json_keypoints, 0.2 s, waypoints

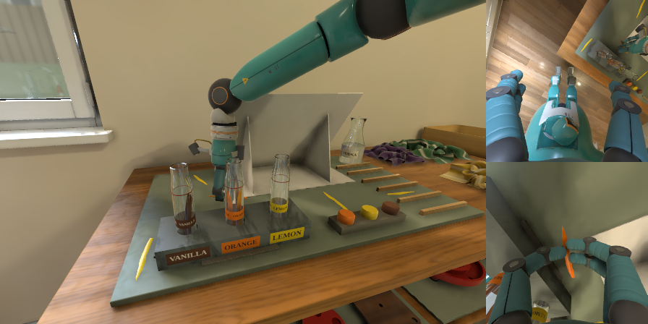R 496 -328 41, -2 10 -100, 60 -80 -9, 0, tips 0 -9 130, 12 7 130, -12 10 130. L 440 -21 429, 1 0 -100, 0 -100 0, 126, tips 0 75 145, 12 -74 147, -12 -74 147. Base. Head -46 21. Camera 173 -66 293, 65 -67 -36, -72 -70 0
{"right": {"points": [498.2, -339.1, 160.0, 489.5, -319.4, 41.5, 501.8, -335.7, 39.7], "thumb": [0.0, -9.3, 129.6], "index": [11.5, 6.9, 130.3], "middle": [-11.5, 9.7, 130.1]}, "left": {"points": [438.8, -21.4, 548.8, 439.6, -94.4, 428.8, 439.5, 51.7, 428.9], "thumb": [0.0, 75.1, 145.4], "index": [11.5, -74.0, 146.6], "middle": [-11.5, -74.0, 146.6]}, "base": [0.0, 0.0, 0.000], "head": [-0.799, 0.368]}

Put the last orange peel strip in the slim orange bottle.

{"right": {"points": [489.3, -348.2, 192.0, 488.4, -318.5, 75.3, 500.9, -333.9, 73.0], "thumb": [0.0, -6.6, 127.4], "index": [11.5, 4.2, 128.8], "middle": [-11.5, 7.6, 129.5]}, "left": {"points": [438.7, -21.7, 548.6, 439.5, -94.6, 428.5, 439.4, 51.5, 428.7]}, "head": [-0.797, 0.366]}
